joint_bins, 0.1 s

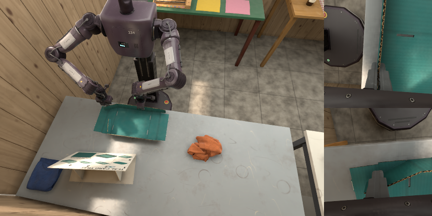R joints 58 51 -98 108 -63 -29 140, 343 -200 43, 0 0 -100, -1 100 0, 0. L joints 79 19 -126 106 -53 -22 85, 322 73 43, 4 0 -100, 100 2 4, 2. Torso joints 833. Base. Camera 924 356 1231, -46 -10 -88, -17 99 -3

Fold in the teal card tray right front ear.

129 122 130 122 125 130 129 1 128 128 128 128 128 128 128 6 128 128 128 128
